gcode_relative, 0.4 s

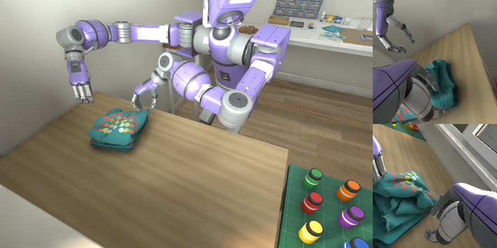R 592 -299 932, 0 0 -100, 59 81 0, 31, tips 15 24 124, 21 70 125, 4 70 125, -13 71 122. L 447 -145 867, 11 2 -99, -62 79 -5, 34, tips 15 -23 124, 21 -71 125, 4 -72 125, -13 -72 121. Base. Camera 897 420 1404, -58 -45 -67, -61 79 -1

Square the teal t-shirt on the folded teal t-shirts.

T1 G91 G1 X0.0 Y0.0 Z0.0 A0.0 B0.0 C0.0 S30.9
T2 G91 G1 X-0.2 Y-2.6 Z-12.9 A1.4 B-2.2 C-1.0 S34.0
